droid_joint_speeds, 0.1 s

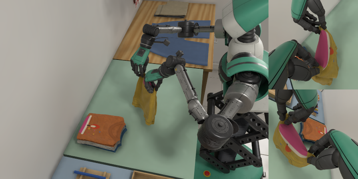R joints 82 16 -59 89 75 -78 -4, 510 86 246, 1 0 -100, 37 93 1, 2, tips 14 37 125, 22 54 127, 4 54 127, -13 47 121, -27 49 110. L joints 95 72 -74 135 71 -76 50, 431 174 243, 0 0 -100, -97 25 0, 0, tips 15 -36 125, 20 -51 126, 5 -52 126, -13 -47 122, -28 -49 109. Torso joints 235. Base. Camera 267 1043 1067, 21 -70 -68, -97 -24 -6

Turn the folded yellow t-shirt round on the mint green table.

[0.01, 0.05, -0.07, 0.32, -0.33, -0.05, 0.74, 1.00, 0.000, 0.000, 0.000, 0.000, 0.000, 0.000, 0.000, 0.000, 0.000, 0.000, 0.000, 0.000, 0.000, 0.000, 0.000, -0.05, 0.18, 0.06, -0.15, 0.35, 0.29, -0.76, 1.00, 0.000, 0.000, 0.000, 0.000, 0.000, 0.000, 0.000, 0.000, 0.000, 0.000, 0.000, 0.000, 0.000, 0.000, 0.000, 0.000, 0.000, 0.000, 0.00]
